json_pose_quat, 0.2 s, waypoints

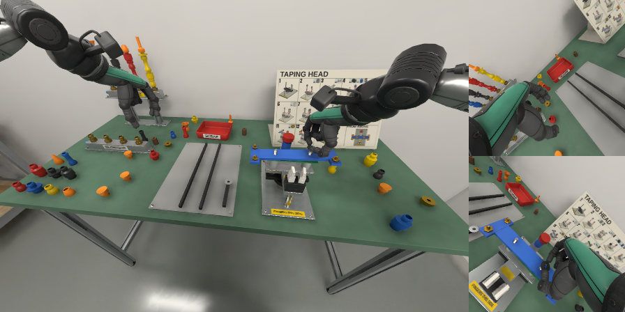R 506 -148 151, -1 0 -100, 97 26 -1, 9, tips 18 29 106, 18 62 108, 6 44 68, -10 42 59, -22 40 54. L 527 305 215, -1 1 -100, -99 17 1, 56, tips 15 -11 125, 24 -82 126, 6 -82 125, -10 -40 66, -22 -39 59. Base. Head 7 31. Camera 165 11 408, 75 10 -65, 12 -99 -2
{"right": {"position": [0.506, -0.148, 0.151], "rotation": [0.004, -0.609, -0.793, 0.005], "gripper": 0.009, "thumb": [0.018, 0.029, 0.106], "index": [0.018, 0.062, 0.108], "middle": [0.006, 0.044, 0.068], "ring": [-0.010, 0.042, 0.059], "little": [-0.022, 0.040, 0.054]}, "left": {"position": [0.527, 0.305, 0.215], "rotation": [0.003, 0.645, -0.764, -0.007], "gripper": 0.056, "thumb": [0.015, -0.011, 0.125], "index": [0.024, -0.082, 0.126], "middle": [0.006, -0.082, 0.125], "ring": [-0.010, -0.040, 0.066], "little": [-0.022, -0.039, 0.059]}, "base": [0.000, 0.000, 0.000], "head": [0.121, 0.540]}

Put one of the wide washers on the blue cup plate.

{"right": {"position": [0.506, -0.149, 0.146], "rotation": [0.004, -0.609, -0.793, 0.004], "gripper": 0.007, "thumb": [0.017, 0.030, 0.105], "index": [0.018, 0.059, 0.107], "little": [-0.021, 0.040, 0.054]}, "left": {"little": [-0.021, -0.039, 0.059]}}
